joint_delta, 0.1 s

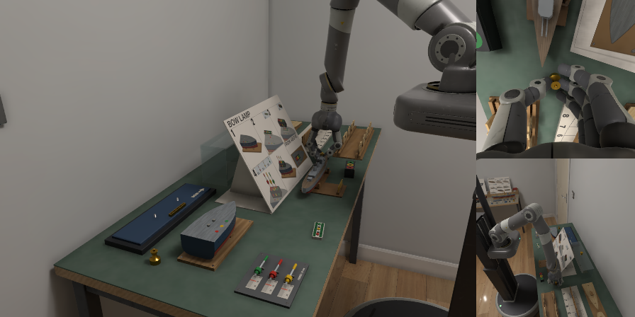R joints 13 50 -11 117 41 18 -87, 495 -176 833, 7 2 -100, 95 31 7, 10, tips 0 -18 176, 30 13 178, 0 15 179, -30 13 178. Torso joints 868. Base. Camera -94 1114 1334, 58 -74 -35, -79 -61 -2

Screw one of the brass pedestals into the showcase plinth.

R501498500501497501497490t500514494i500494497m500491496r500494497
